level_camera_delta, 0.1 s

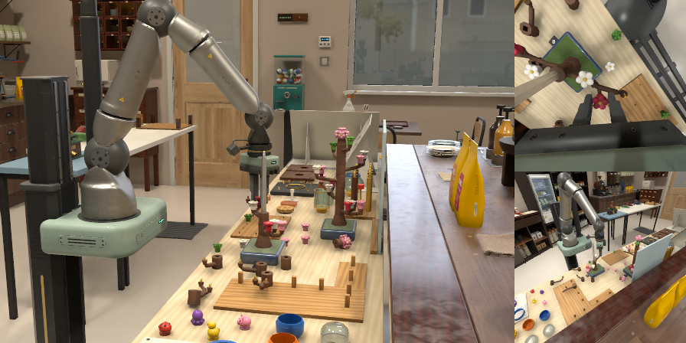R 7 386 1565, 1 100 -1, -67 1 74, 26. Camera 526, 0 19 98, 100 0 0

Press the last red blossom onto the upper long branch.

R499499499501500501474
